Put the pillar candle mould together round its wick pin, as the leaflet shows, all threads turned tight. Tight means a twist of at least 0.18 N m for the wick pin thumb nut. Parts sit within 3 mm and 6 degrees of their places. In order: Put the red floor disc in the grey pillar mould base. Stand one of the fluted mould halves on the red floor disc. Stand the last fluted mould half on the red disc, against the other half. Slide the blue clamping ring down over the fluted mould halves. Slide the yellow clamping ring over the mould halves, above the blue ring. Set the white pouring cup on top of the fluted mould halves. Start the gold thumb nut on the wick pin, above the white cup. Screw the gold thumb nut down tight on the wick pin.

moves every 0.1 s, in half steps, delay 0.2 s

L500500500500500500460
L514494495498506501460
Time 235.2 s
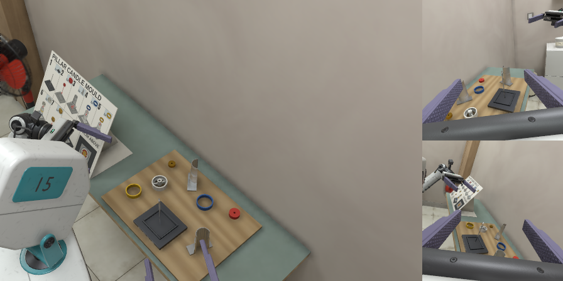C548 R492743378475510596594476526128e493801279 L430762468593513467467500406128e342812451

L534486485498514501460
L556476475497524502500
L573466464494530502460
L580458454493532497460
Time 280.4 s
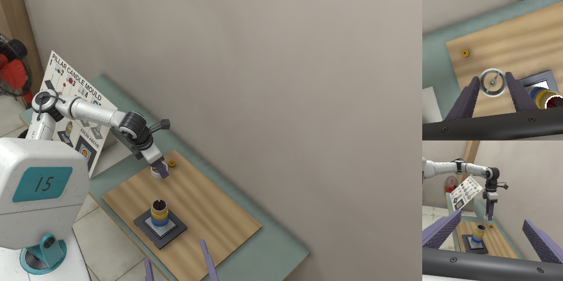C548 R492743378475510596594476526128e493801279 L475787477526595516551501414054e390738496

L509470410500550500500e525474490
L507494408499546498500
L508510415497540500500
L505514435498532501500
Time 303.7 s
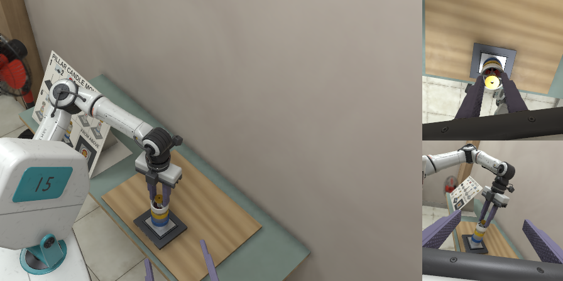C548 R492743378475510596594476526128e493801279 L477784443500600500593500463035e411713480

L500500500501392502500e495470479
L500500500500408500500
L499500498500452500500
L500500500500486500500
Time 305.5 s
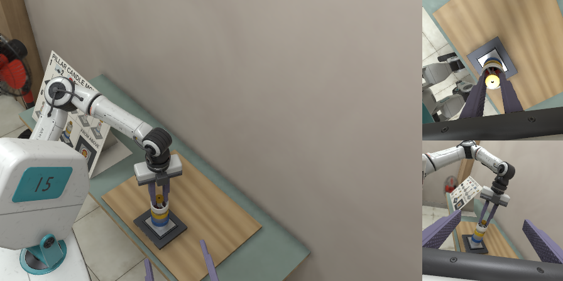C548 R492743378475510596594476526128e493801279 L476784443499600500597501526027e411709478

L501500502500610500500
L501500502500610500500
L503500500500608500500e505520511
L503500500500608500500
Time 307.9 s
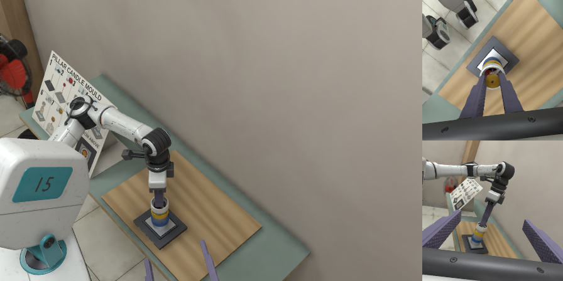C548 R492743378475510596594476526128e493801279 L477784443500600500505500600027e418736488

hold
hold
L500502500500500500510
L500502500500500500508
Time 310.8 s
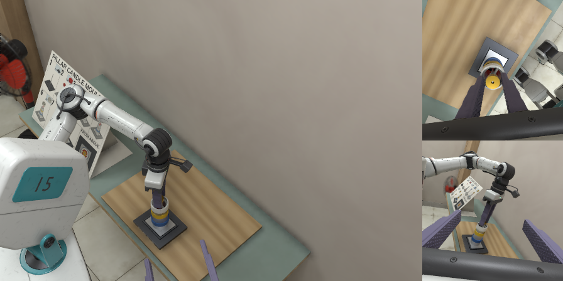C548 R492743378475510596594476526128e493801279 L477784443500600500494500400035e414722484

L500500500500392500500
L500500500502392499500
L500498500502392499500e492472486
L500500500500392500500
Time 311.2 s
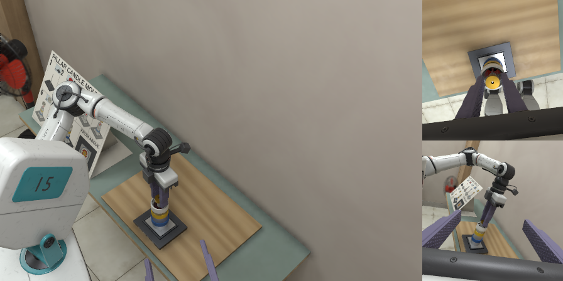C548 R492743378475510596594476526128e493801279 L477784444500600500570500429035e413717483

L500500500500392500500
L500500500500392500500
L500500500500392500500e492472481
L500500500500394500500
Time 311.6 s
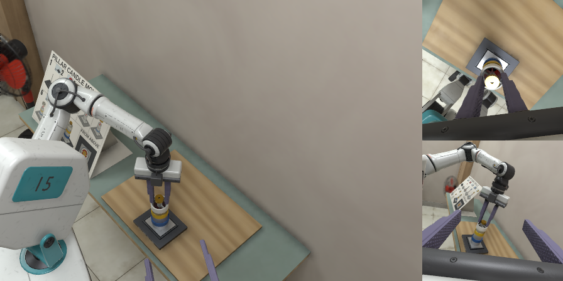C548 R492743378475510596594476526128e493801279 L477784444500600500600500494035e411712480

L500498500500428500500
L500500500500474500500
L500500500500496500500
hold
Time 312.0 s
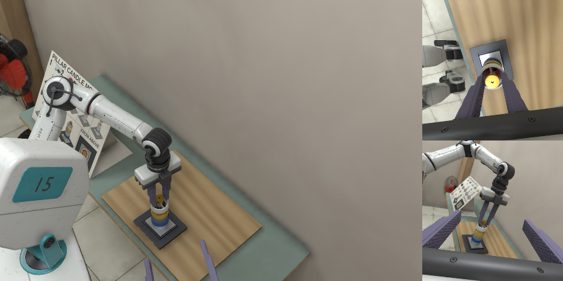C548 R492743378475510596594476526128e493801279 L477784443500600500578500562035e410707476

L500500500500500500465
hold
hold
hold
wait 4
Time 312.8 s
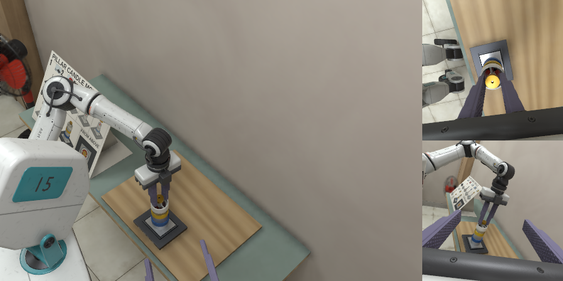C548 R492743378475510596594476526128e493801279 L476784443500600500578500563027e410707476

L501500502500504500500
L501500502500538500500
L501500502500582500500
L501500502500604500500
L501500502500608500500e505522514
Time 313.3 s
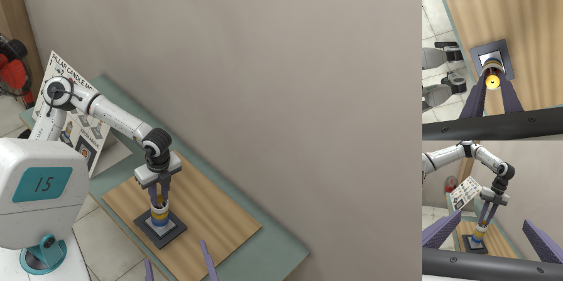C548 R492743378475510596594476526128e493801279 L476784443500600500585500553027e410708477

L501500502500608500500
L501500502500610500500
L501500502500610500500
L501500502500608500500e505520511
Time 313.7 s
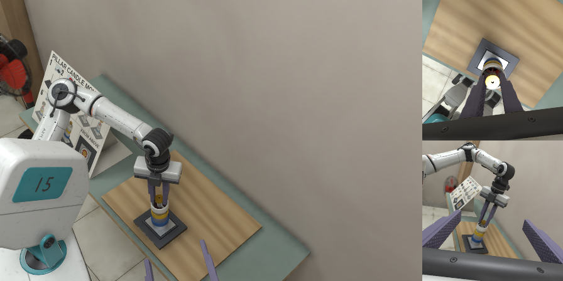C548 R492743378475510596594476526128e493801279 L476784443500600500597500475027e411713480

L501500502500610500500
L503500500500610500500
L503502500500610500500
L503502500500608500500e505516506
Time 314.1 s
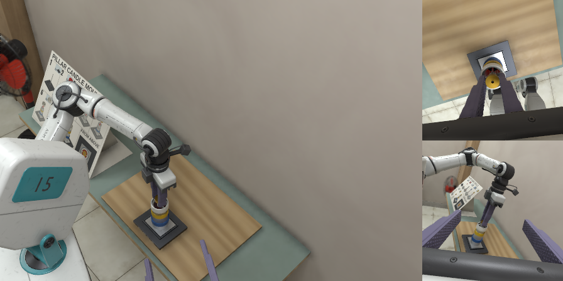C548 R492743378475510596594476526128e493801279 L476784443500600500546500411027e413718483

L503502500500608500500
L503502500500610500500
L503502500500610500500
L503502500500610500500
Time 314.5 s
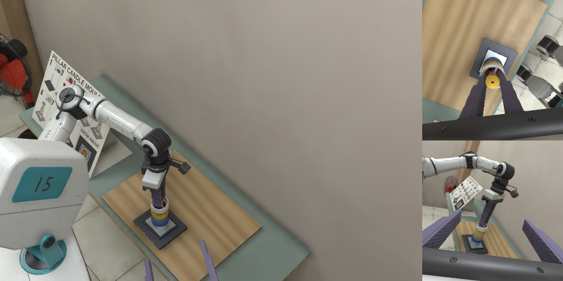C548 R492743378475510596594476526128e493801279 L476784443500600500465500406027e414723485

L502502499500608500500e505514504
L502502499500608500500
L502502499500610500500
L502502499500610500500
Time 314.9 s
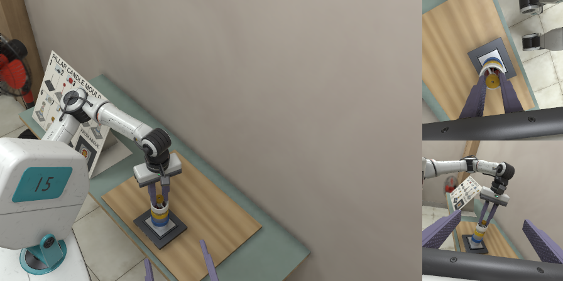C548 R492743378475510596594476526128e493801279 L476784443500600500407500463027e415727486

L502502499500610500500e507514503
L502502499500610500500
L502502499500610500500
L500502500500608500500
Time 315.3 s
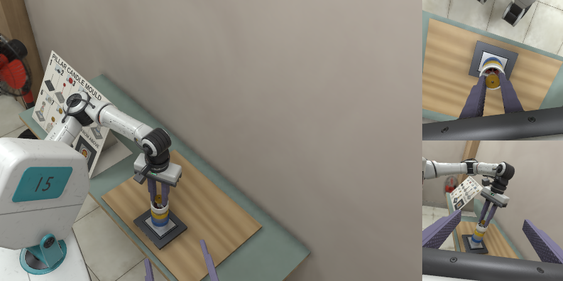C548 R492743378475510596594476526128e493801279 L476784443500600500411500545027e417731487

L500502500500608500500e504508499
L500502500500608500500
L500502500500608500500
L500502500500606500500
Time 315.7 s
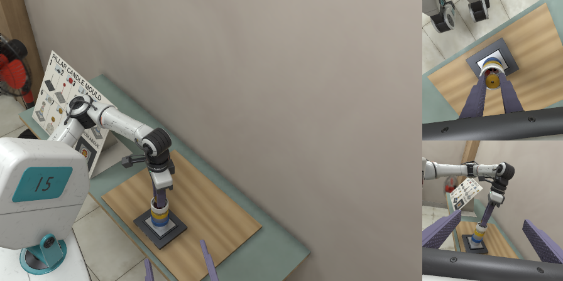C548 R492743378475510596594476526128e493801279 L477784443500600500474500596027e418734488

L500502500500572500500
L500502500500528500500
hold
hold
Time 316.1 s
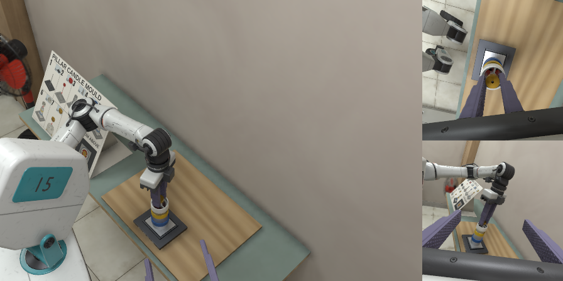C548 R492743378475510596594476526128e493801279 L476784443500600500544500590027e419738488

L500502500500500500510
L500502500500500500508
hold
hold
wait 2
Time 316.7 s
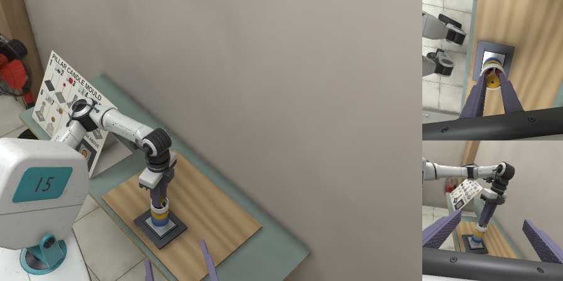C548 R492743378475510596594476526128e493801279 L476784443500600500546500589027e419738488

L500500500500482500500
L500500500500440500500e494486499
L500498500500404500500
L500498500500392500500
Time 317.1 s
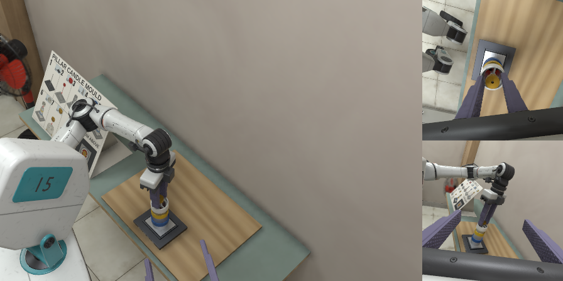C548 R492743378475510596594476526128e493801279 L477785443500600500535500594035e419738488

L501500502500392500500
L501500502500392500500e493482497
L500500500500392500500
L499500498500392500500
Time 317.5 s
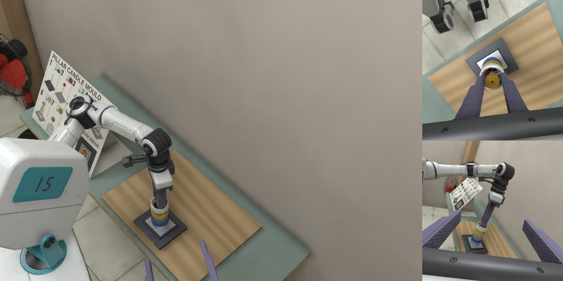C548 R492743378475510596594476526128e493801279 L477785444500600500455500590035e418735488

L500500500500392500500
L500500500500392500500e493482497
L502500499500392500500
L500500500500392500500
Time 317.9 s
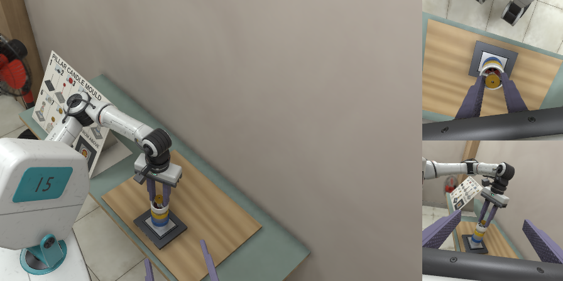C548 R492743378475510596594476526128e493801279 L477785444500600500404500527035e417731487

L500500500500390500500e492480496
L500500500500390500500
L500500500500392500500
L500500500500392500500
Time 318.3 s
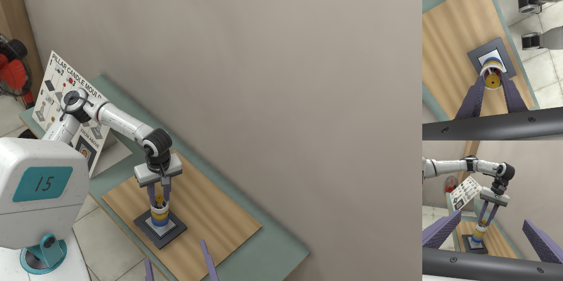C548 R492743378475510596594476526128e493801279 L477785444500600500411500455035e416727486

L500500500502392499500e488476494
L500500500502392499500
L500498500500392500500
L500500500499392498500
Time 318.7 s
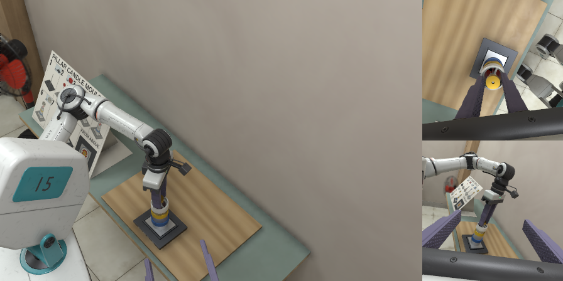C548 R492743378475510596594476526128e493801279 L477785444500600501483501401035e414723485

L500500500500392500500e491476491
L500500500500392500500
L502500499500392500500
L499500498500392500500
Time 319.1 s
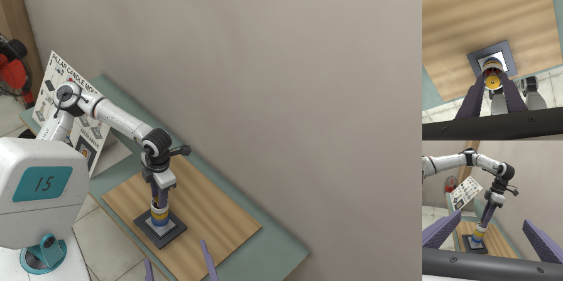C548 R492743378475510596594476526128e493801279 L476785444500600500553500415035e413718483

L500498500500390500500e491472484
L500500500500392500500
L501500502500392500500
L500500500500392500500
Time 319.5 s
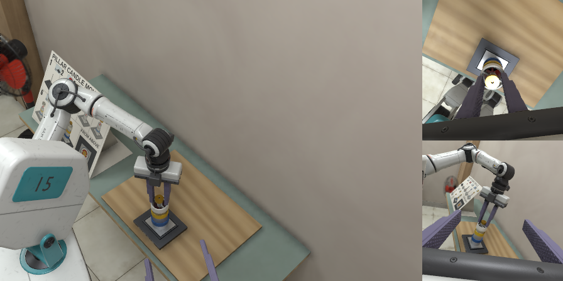C548 R492743378475510596594476526128e493801279 L477785443500600500600500494035e411713480

L500500500500408500500
L500500500500452500500
hold
hold
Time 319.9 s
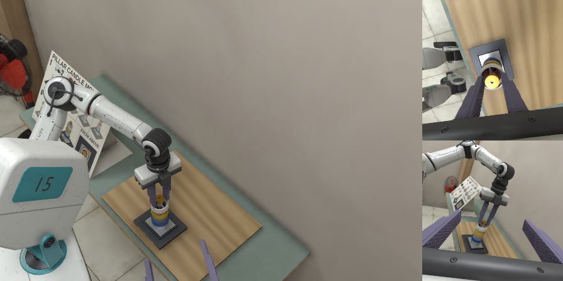C548 R492743378475510596594476526128e493801279 L477785443500600500579500561035e410708477

L500500500500500500465
hold
hold
hold
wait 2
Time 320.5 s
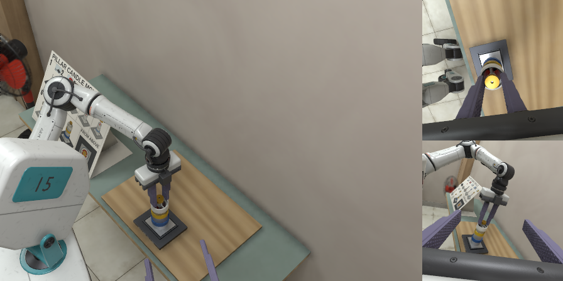C548 R492743378475510596594476526128e493801279 L476785443500600500578500563027e410708477

L501500502500504500500
L501500502500538500500
L501500502500582500500e504514509
L501500502500604500500
L501500502500608500500
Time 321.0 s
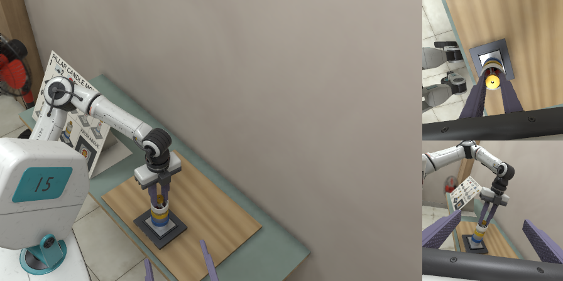C548 R492743378475510596594476526128e493801279 L476785443500600500585500552027e410709478

L501500502500608500500
L501500502500608500500
L501500502500610500500
L501500502500610500500e504518509
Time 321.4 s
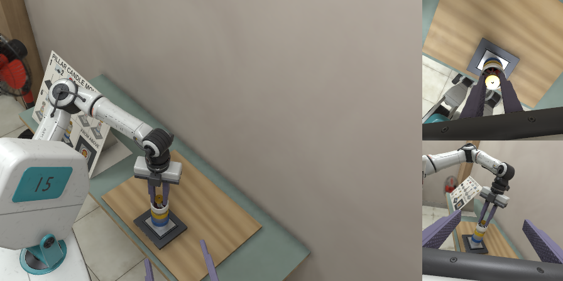C548 R492743378475510596594476526128e493801279 L476785443500600500597500474027e412714481

L501500502500608500500
L503500500500608500500
L503500500500610500500
L503500500500610500500e503518508
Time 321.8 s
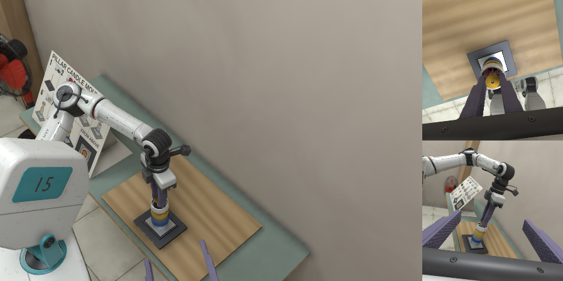C548 R492743378475510596594476526128e493801279 L476785443500600500546500411027e413719483

L503500500499608498500
L503500500499608498500
L503500500500608500500
L502498499500608500500e506516505
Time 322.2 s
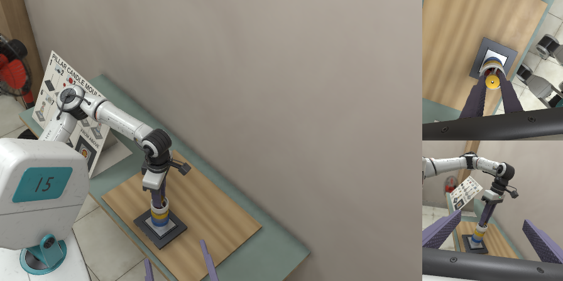C548 R492743378475510596594476526128e494801279 L476785443500600500464500407027e414723485

L502498499500610500500
L502498499500610500500
L502498499498608501500e505514504
L502498499498608501500
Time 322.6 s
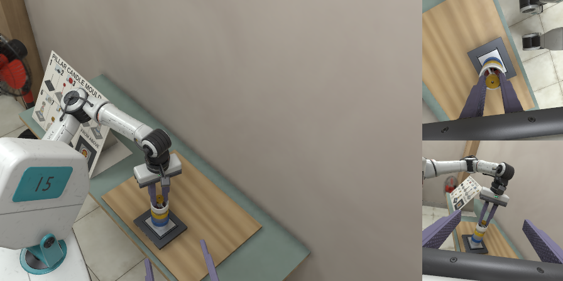C548 R492743378475510596594476526128e493801279 L476785444500600501407500464027e416728486

L502498499500610500500
L502498499500610500500e506512501
L502498499500610500500
L502498499500612500500
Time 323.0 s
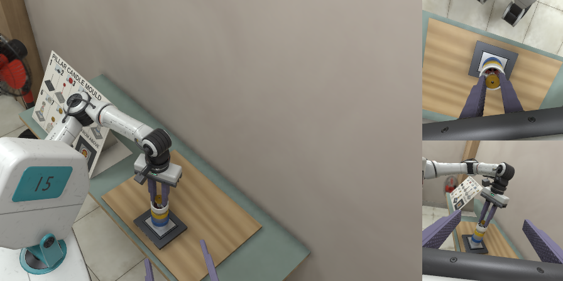C548 R492743378475510596594476526128e493801279 L476785444500600500410500545027e417732487

L500500500500610500500
L500500500500610500500e504512502
L499500498500612500500
L500500500500608500500
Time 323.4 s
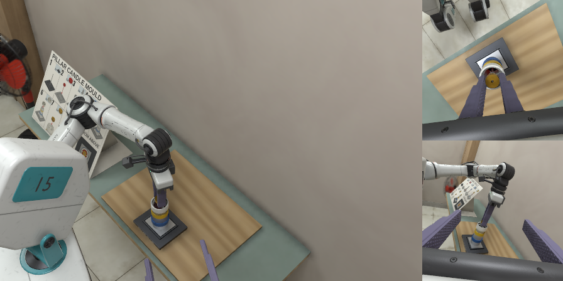C548 R492743378475510596594476526128e493801279 L477785444500600500472500596028e418735488

L500500500500574500500
L498500501500530500500
hold
hold
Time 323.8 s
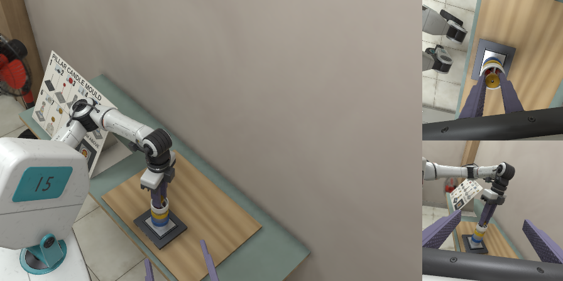C548 R492743378475510596594476526128e493801279 L477785443500600500543500590027e420738488

L498500501500500500523
hold
hold
hold
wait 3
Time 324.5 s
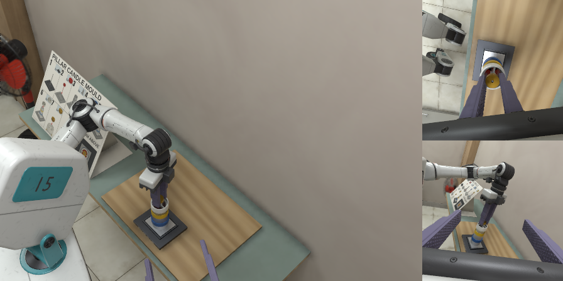C548 R492743378475510596594476526128e493801279 L477785443500600500546500589027e419738488

hold
L502492499
L500470500
L495452504500498500500
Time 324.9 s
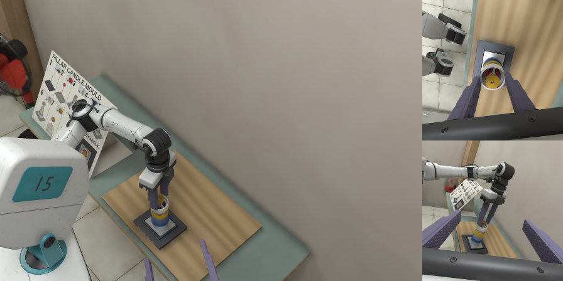C548 R492743378475510596594476526128e493801279 L476785444500600500546500589050e419738488

L488448511500494497500e483472500
L482452520500486490500
L475464530501478484500
L469474535501472484500
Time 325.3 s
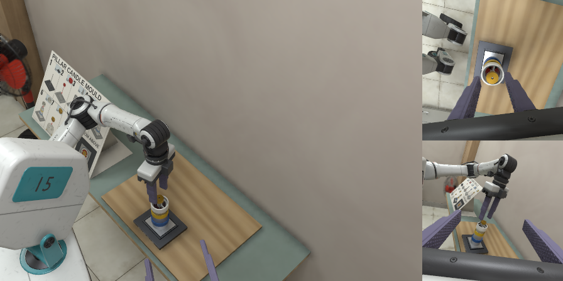C548 R492743378475510596594476526128e493801279 L476777444501600500545500590050e418734487

L467478539501470484500
L467478539500470483500
L465480537500472483500
L470482534499476486500
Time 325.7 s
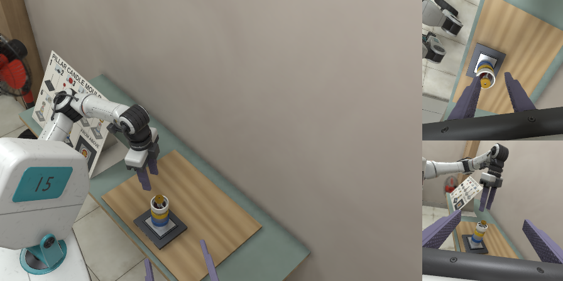C548 R492743378475510596594476526128e493801279 L469769452513599502524495597050e405733492

L479486525500482490500
L486492515501488494500
L493496507
hold
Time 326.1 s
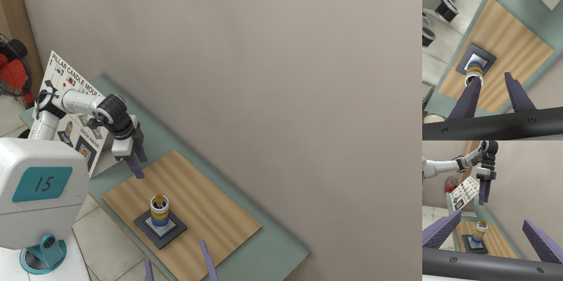C548 R492743378475510596594476526128e493801279 L463765459524597505505493600050e392735495

hold
L502500499500500500500
L502502496500498500490
L510506490498492504500
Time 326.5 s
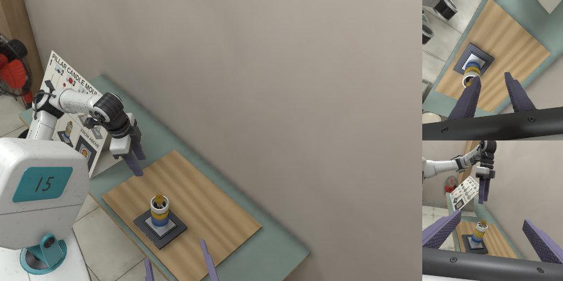C548 R492743378475510596594476526128e493801279 L462764460525597506503493600050e391735495

L519512482496486508500
L526518471494480512500e545478487
L530520466493474515500e548466480
L531518465493472515500e551468478
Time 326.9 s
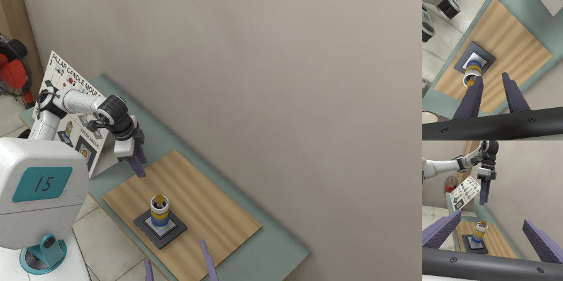C548 R492743378475510596594476526128e493801279 L463765459523597506499494600040e395734494

L532520462493472515500e555480477
L531522465492472513500
L528526467492474513500
L523530474493474510500
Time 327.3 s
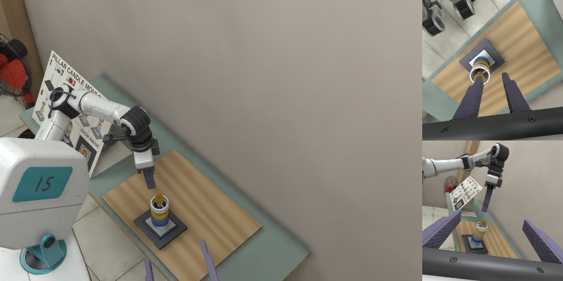C548 R492743378476510596594476526128e493801279 L470769451511599504480498598040e407727489

L516536481495476506500
L510542490497476502500
L505542494500480500500
L502534499500484500500
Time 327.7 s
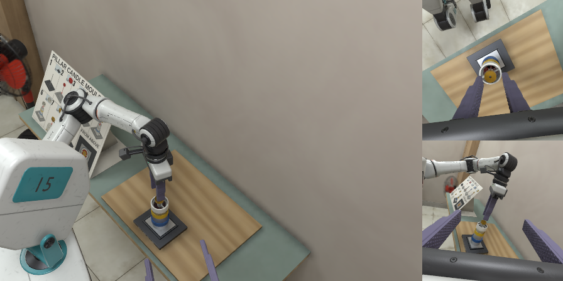C548 R492743378475510596594476526128e493801279 L476777444500600500458500591040e416728486

L500524500500472500500
L500512500500434500500e493490500
L500502500502404499500e490480497
L500498500502394499500
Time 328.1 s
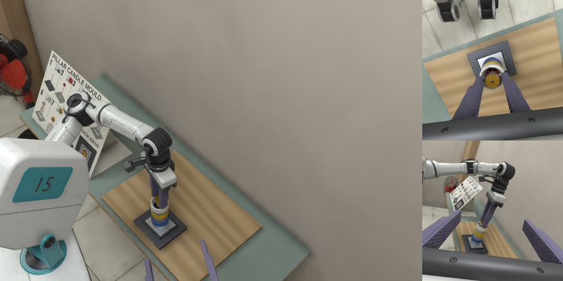C548 R492743378475510596594476526128e493801279 L477784444499600500445500584040e417731487

L500500500500392500500
L500500500499392498500e492482496
L500500500499392498500
L500498500500390500500
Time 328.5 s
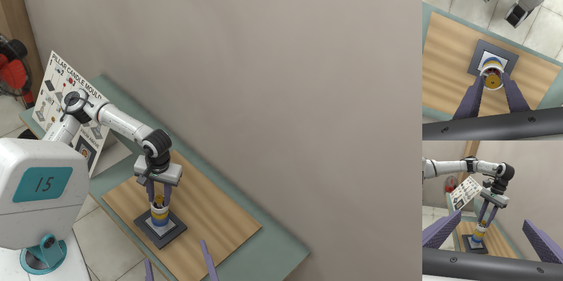C548 R492743378475510596594476526128e493801279 L477785444500600500401500517040e416727486

L500500500500390500500e494478492
L500500500500392500500
L500500500500392500500
L500500500500392500500
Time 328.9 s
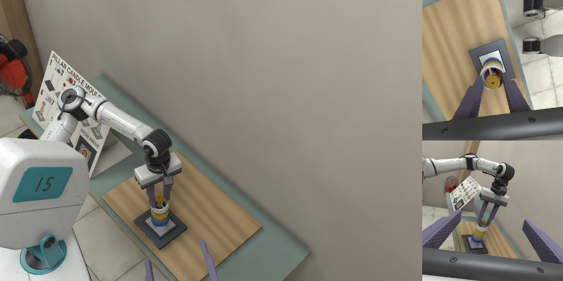C548 R492743378475510596594476526128e493801279 L477785444500600500422500438040e414723485

L500500500500410500500
L500500500499452498500
hold
hold
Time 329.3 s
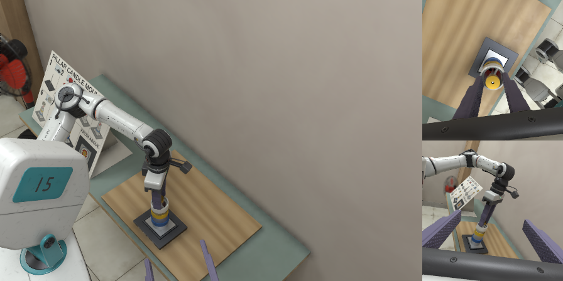C548 R492743378475510596594476526128e493801279 L477785443500600500481500402040e413720483

hold
L500500500500500500460
hold
hold
hold
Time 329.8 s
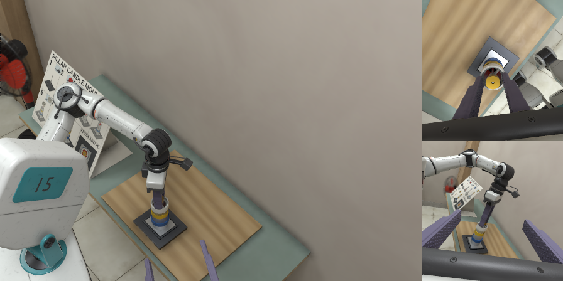C548 R492743378475510596594476526128e493801279 L477785444500600500494500400040e413720484

hold
hold
L500500500501518502500
L500500500501560502500
L500500500500596500500
